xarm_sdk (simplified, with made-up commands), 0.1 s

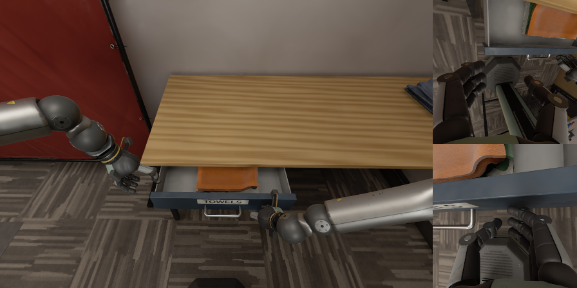R 422 -169 703, 51 14 -85, 4 -99 -15, 9, tips 0 -14 145, 23 13 146, 0 12 147, -23 12 147. L 453 236 885, 0 -32 -95, -2 -95 32, 70, tips 0 45 145, 23 -43 147, 0 -43 147, -23 -43 147. Base. Head 0 49. Camera 132 1 1442, 66 0 -75, 0 -100 0
right.set_servo_cartesian([422.3, -169.3, 703.0, -170.3, -30.7, -2.9])
right.set_gripper_position(61)
right.move_thumb(0.0, -14.3, 145.0)
right.move_index(23.0, 12.7, 146.5)
right.move_middle(0.0, 12.4, 146.8)
right.move_ring(-23.0, 12.4, 146.7)
left.set_servo_cartesian([453.2, 235.7, 884.7, 161.4, -0.3, -0.8])
left.set_gripper_position(473)
left.move_thumb(0.0, 45.1, 144.7)
left.move_index(23.0, -42.9, 146.8)
left.move_middle(0.0, -42.8, 146.7)
left.move_ring(-23.0, -43.3, 146.9)
base.move(0.0, 0.0, 0.0)
head.move(0.1, 48.7)

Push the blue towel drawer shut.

right.set_servo_cartesian([424.9, -169.3, 703.4, -170.3, -30.9, -2.9])
right.set_gripper_position(62)
right.move_thumb(0.0, -14.7, 144.9)
right.move_index(23.0, 13.3, 146.7)
right.move_middle(0.0, 12.3, 146.9)
right.move_ring(-23.0, 12.3, 146.7)
left.set_servo_cartesian([453.3, 235.7, 884.7, 161.4, -0.3, -0.8])
left.set_gripper_position(475)
left.move_thumb(0.0, 45.2, 144.6)
left.move_index(23.0, -43.0, 146.7)
left.move_middle(0.0, -42.9, 146.7)
left.move_ring(-23.0, -43.4, 146.8)
base.move(0.1, -0.1, 0.0)
head.move(0.1, 48.8)
